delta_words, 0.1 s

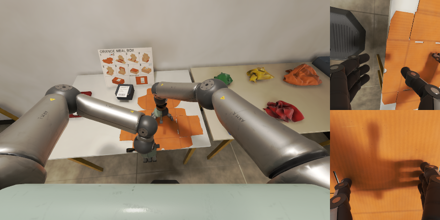R -24 749 446, 0 100 0, -100 0 -9, 126, tips 0 -75 145, 23 74 147, 0 74 147, -23 74 147. L -79 672 213, -1 98 21, -9 -21 97, 60, tips 0 40 145, 23 -38 147, 0 -38 147, -23 -38 147. Base. Head 0 54. Camera 777, 0 82 58, 100 0 0

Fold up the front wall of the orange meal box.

R down 3 near 1i500500500m500500500r500500500 L right 0 tipaway 0 open 1t500500500i500500500m500500500r500500500 B500500500
